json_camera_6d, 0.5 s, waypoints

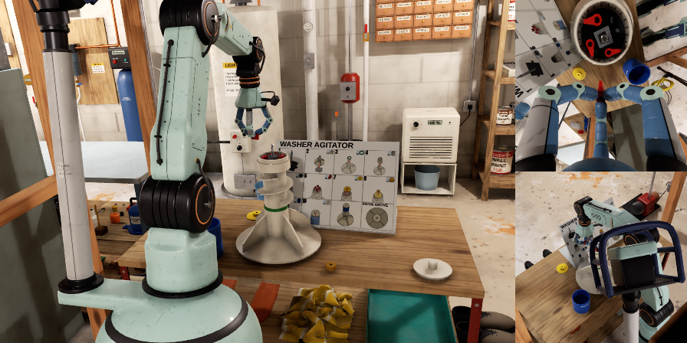R -13 -107 1320, 6 94 34, -93 18 -32, 11, tips 0 -14 132, 11 6 132, -12 7 132. Base. Camera 1409, -7 -94 -33
{"arm": {"position": [-0.013, -0.107, 1.320], "rotation": [0.359, 0.298, -0.885, -0.931, 0.179, -0.318], "gripper": 0.011, "thumb": [0.000, -0.014, 0.132], "index": [0.011, 0.006, 0.132], "middle": [-0.012, 0.007, 0.132]}, "base": [0.000, 0.000, 0.000]}

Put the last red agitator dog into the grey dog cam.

{"arm": {"position": [0.034, -0.088, 1.254], "rotation": [0.503, 0.258, -0.825, -0.862, 0.225, -0.455], "gripper": 0.000, "thumb": [0.000, -0.013, 0.131], "index": [0.008, 0.004, 0.130], "middle": [-0.010, 0.006, 0.131]}, "base": [0.000, 0.000, 0.000]}
